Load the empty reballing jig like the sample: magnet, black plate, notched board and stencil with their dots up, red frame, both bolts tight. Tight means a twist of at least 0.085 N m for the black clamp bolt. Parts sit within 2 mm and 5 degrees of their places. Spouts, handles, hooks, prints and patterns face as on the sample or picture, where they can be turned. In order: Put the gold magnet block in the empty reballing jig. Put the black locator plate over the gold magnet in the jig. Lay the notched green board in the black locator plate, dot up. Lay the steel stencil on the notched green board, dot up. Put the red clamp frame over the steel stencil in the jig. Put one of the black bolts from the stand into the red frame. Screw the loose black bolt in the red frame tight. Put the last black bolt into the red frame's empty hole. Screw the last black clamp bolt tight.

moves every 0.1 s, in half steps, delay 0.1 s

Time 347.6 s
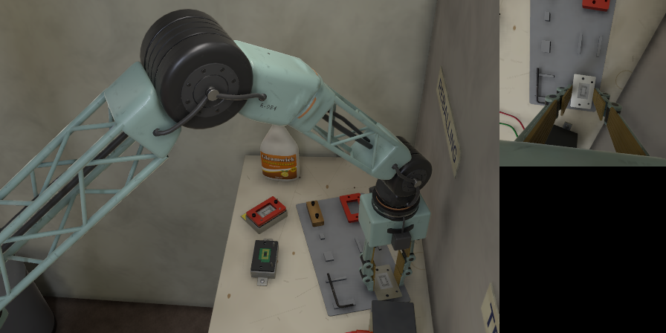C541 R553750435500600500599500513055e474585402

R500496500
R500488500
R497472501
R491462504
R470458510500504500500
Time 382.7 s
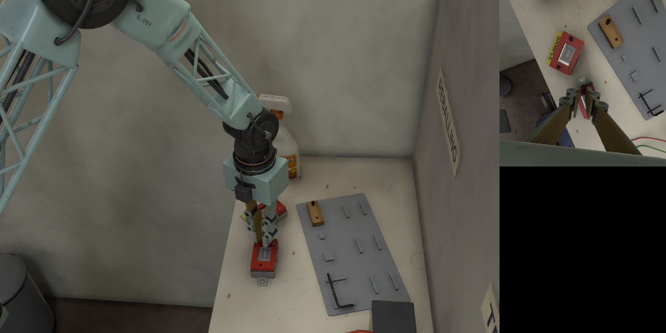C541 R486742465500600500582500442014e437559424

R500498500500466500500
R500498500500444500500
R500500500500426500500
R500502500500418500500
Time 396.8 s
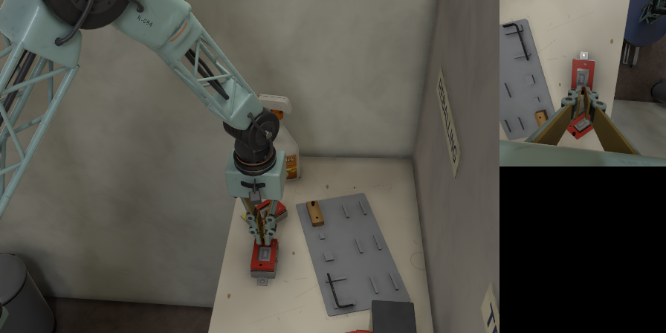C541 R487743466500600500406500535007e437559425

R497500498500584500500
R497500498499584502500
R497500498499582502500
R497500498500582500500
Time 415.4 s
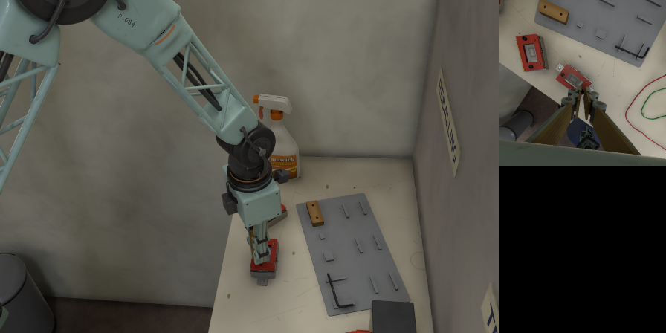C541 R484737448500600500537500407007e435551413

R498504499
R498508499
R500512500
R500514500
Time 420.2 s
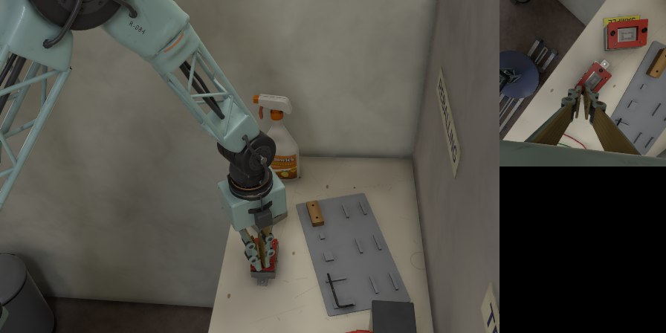C541 R484742448501600500597499525007e438554415

R499500502502582501500
R499500502500582500500
R499500502502582501500
R499500502502570501500
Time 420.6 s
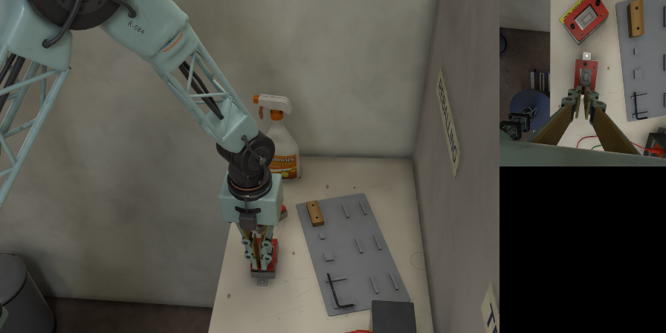C541 R484742448500600500594500466007e438554415

R499500502500554500500
R499500502500534500500
hold
hold
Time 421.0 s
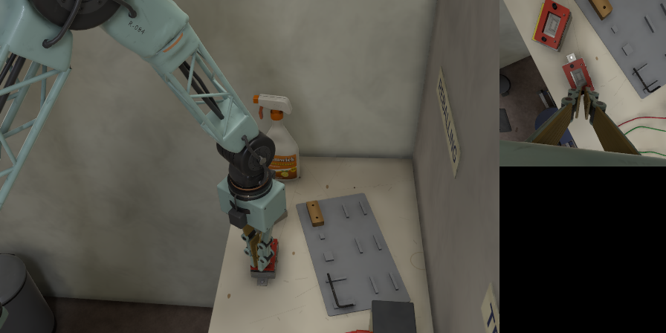C541 R484742448500600500577500436007e438554415

R500500500500500500510
R500500500500500500507
hold
hold
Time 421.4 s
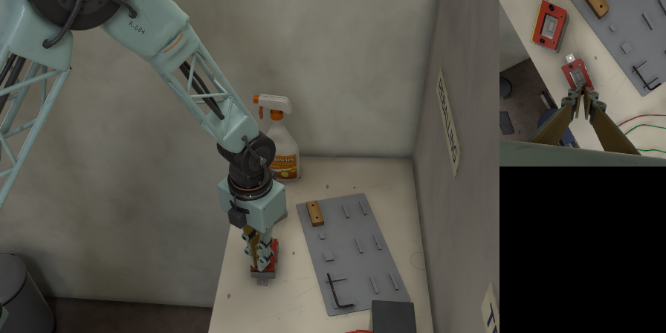C541 R484742448500600500576500435009e438554415

hold
R500500500502488501500
R500498500500472500500
R500500500500452500500
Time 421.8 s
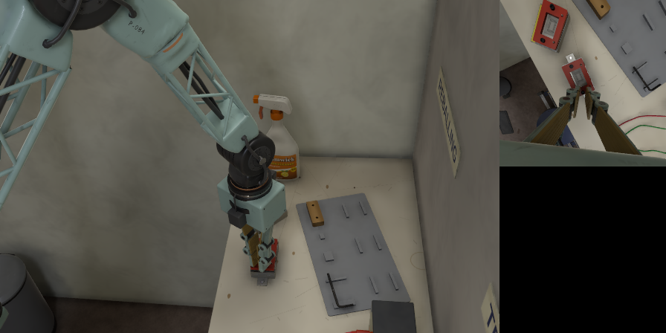C541 R484742448500600500580500440014e438554415

R499500502500432500500
R500500500500422500500
R500500500500418500500
R500500500500418500500
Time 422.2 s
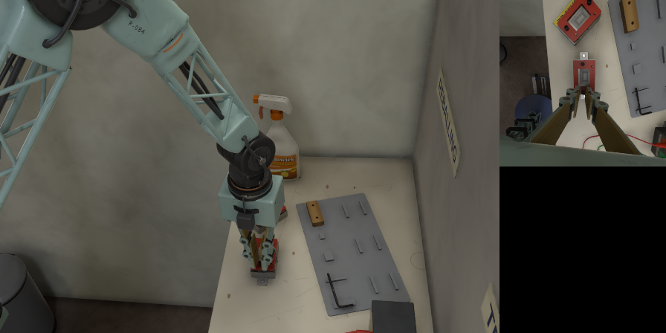C541 R484742448500600500599500485014e438554415

R501500498500418500500
R500500500500418500500
R500500500500416500500
R500500500500416500500
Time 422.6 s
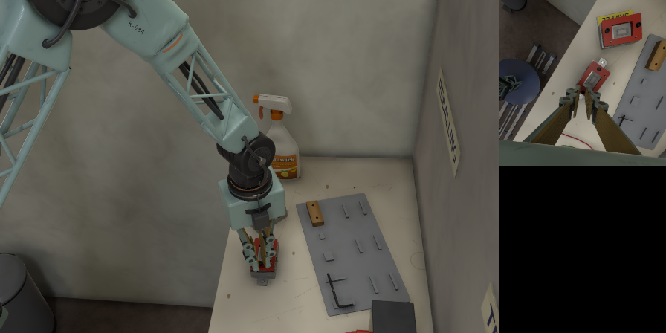C541 R484742448500600500590500544014e438554415

R500500500500418500500
R500500500500418500500
R500500500500418500500
R500500500500418500500
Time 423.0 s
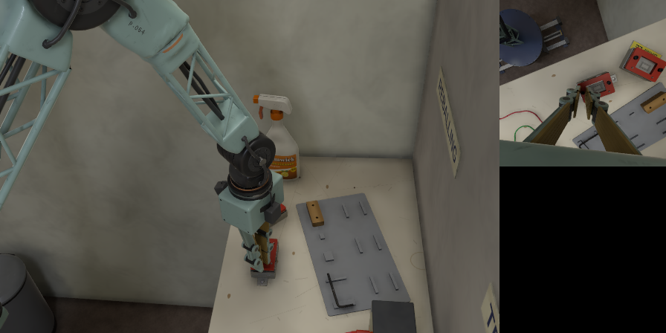C541 R484742448500600500548500588014e438554415

R500500500500418500500
R500500500498418499500
R500500500498418499500
R500500500500418500500
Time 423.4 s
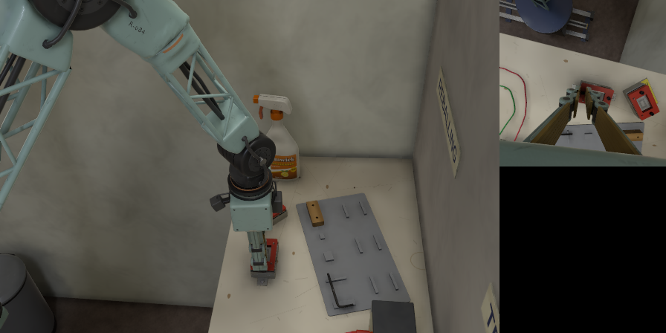C541 R484742448500600500490500599014e438554415

R500500500500418500500
R500500500500418500500
R500500500500418500500
R501500498500416500500
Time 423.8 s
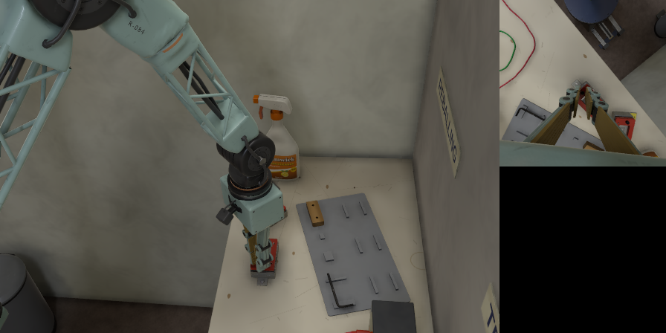C541 R484742448500600500435500576014e438554415

R500500500500416500500
R500500500500418500500
R500500500500418500500
R500500500500418500500
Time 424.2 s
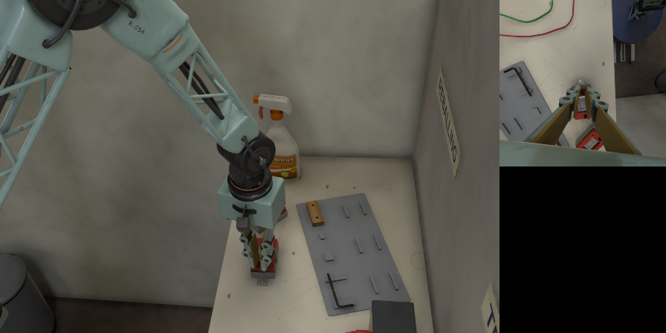C541 R484742448500600500403500525014e438554415

R500500500500418500500
R500500500500418500500
R500500500500418500500
R500500500500418500500
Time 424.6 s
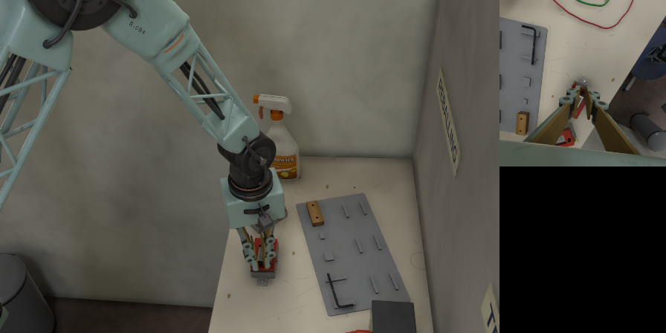C541 R484742448500600500406500465014e438554415

R500500500500418500500
R500500500500416500500
R500500500500416500500
R500500500500422500500
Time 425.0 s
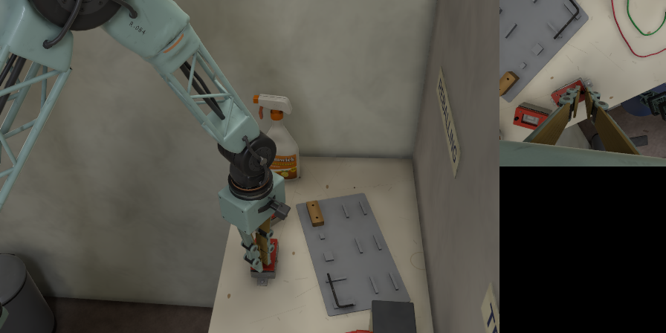C541 R484742448500600500450500414014e438554415

R500500500500440500500
R500500500500458500486
R500500500500476500500
R500500500500490500500
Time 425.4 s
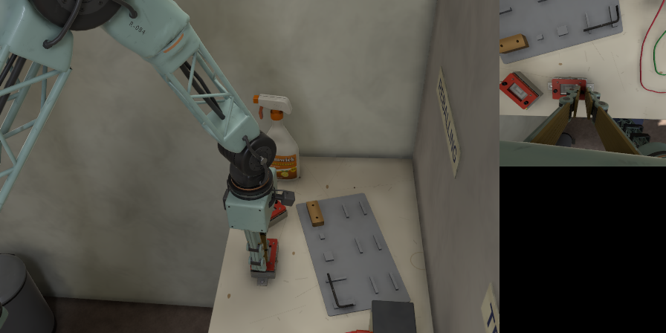C541 R484742448500600500482500402008e438554415

hold
hold
hold
hold
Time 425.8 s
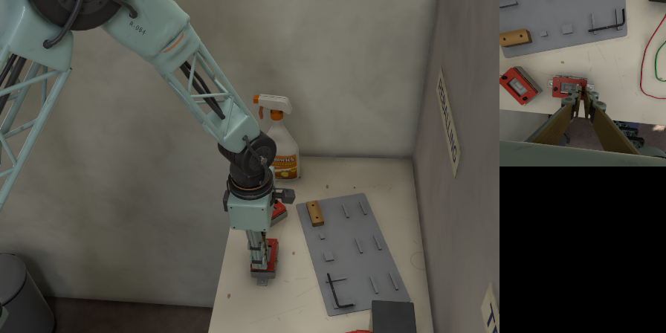C541 R484742448500600500482500402007e438554415

R500500500500516500500
R500500500500536500500
R498500499500558500500
R498500499500574500500
